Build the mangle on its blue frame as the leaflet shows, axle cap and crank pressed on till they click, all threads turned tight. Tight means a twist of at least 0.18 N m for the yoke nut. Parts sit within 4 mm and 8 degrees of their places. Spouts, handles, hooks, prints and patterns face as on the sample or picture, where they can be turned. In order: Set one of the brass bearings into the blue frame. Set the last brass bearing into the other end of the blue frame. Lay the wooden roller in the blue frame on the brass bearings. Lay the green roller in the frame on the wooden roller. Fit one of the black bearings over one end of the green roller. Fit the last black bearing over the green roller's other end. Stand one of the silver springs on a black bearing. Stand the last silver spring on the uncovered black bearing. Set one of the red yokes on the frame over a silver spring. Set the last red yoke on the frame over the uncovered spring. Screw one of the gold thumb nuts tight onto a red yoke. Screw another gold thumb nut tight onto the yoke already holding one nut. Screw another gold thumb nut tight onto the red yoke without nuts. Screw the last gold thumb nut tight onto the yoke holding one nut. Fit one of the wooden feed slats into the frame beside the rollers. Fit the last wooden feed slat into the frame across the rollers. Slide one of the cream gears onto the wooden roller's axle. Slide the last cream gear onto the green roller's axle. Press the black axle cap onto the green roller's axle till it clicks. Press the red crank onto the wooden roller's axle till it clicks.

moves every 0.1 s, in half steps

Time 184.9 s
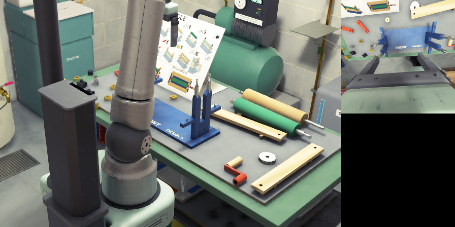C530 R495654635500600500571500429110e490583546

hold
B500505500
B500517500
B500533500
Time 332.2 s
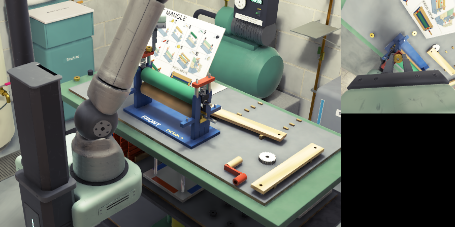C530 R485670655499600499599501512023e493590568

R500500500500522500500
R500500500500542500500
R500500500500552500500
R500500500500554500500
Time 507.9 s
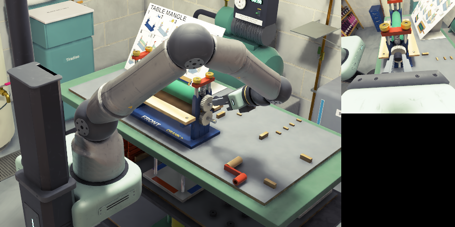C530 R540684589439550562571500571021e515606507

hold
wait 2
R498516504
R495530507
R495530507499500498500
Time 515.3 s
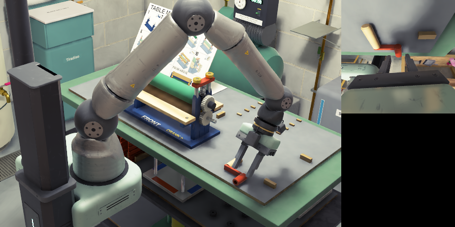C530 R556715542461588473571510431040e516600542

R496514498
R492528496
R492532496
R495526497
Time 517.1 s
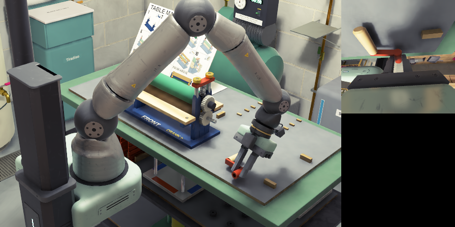C530 R553717544457586473562506422021e518601545

R488480553468558505500e518520532
R487480554467558506500
R488482553464556506500
R488480556461556506500
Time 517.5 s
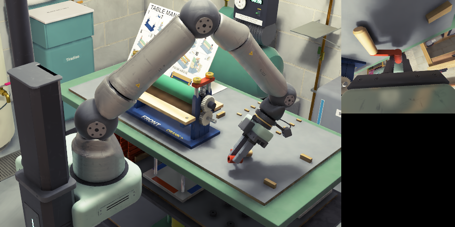C530 R551713556442577474523484404021e521606553

R488480556458554505500
R488480553457552507500
R488482553455550508500
R490480554452548508500
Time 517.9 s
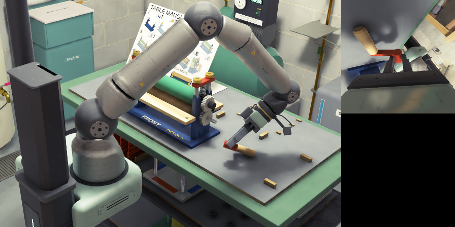C530 R548709566430567475490456411021e524611562

R490480554449546507500
R488480553449544507500
R489482547454536506500
R491486540461530506500
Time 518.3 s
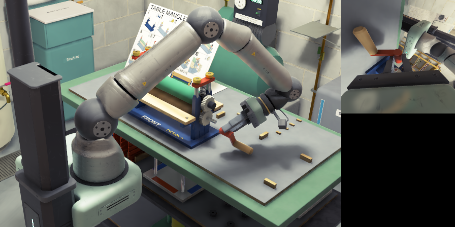C530 R546704580418552478466424445021e526617572

R494490528471522505500
R498492517481514505500
R498496510491506502500
hold
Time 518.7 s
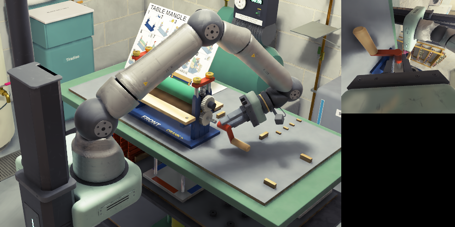C530 R545702584414547480463415462021e526620575

hold
hold
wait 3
R498500501
R497498505
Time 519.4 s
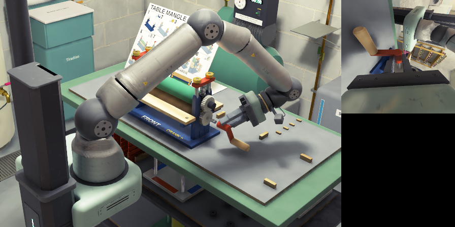C530 R544702584414547480463415462021e526620575

R495498509501500502500
R492500509
R492500506
R493498508
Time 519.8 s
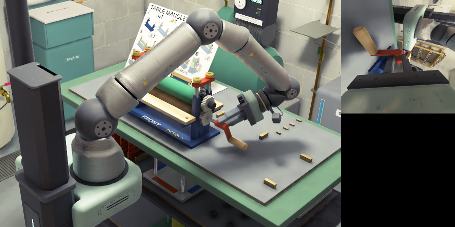C530 R543702586413546481463415462021e525619576

R492500509
R492500509
R492500509
R492500509
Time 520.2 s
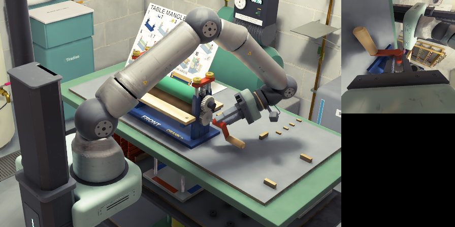C530 R541702588414546481463415462021e525619577

R492500506
hold
R500498500
hold
hold
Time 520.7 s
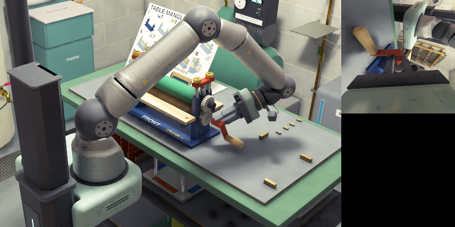C530 R540702589414546481463415462021e524618577

R493500508
R487500513
R486500514
R489498512
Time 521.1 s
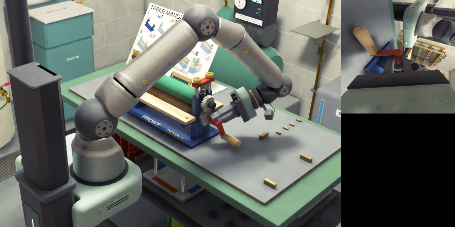C530 R538702591413546481463415462021e523618578

R493498508
hold
hold
hold
R500500500500500500510
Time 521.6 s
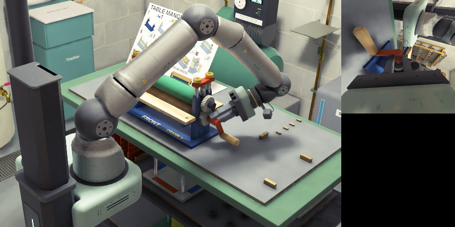C530 R537702592414546481463415462021e522617579

R500500500500500500507
hold
hold
hold
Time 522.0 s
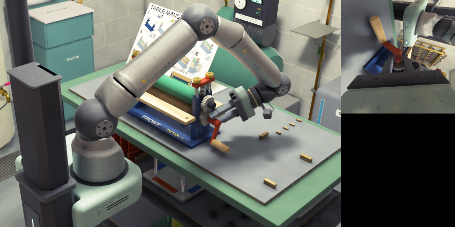C530 R537702592414546481463415462028e522617579

hold
R502500499511500488500
R502500499521500478500
R499500498524500473500
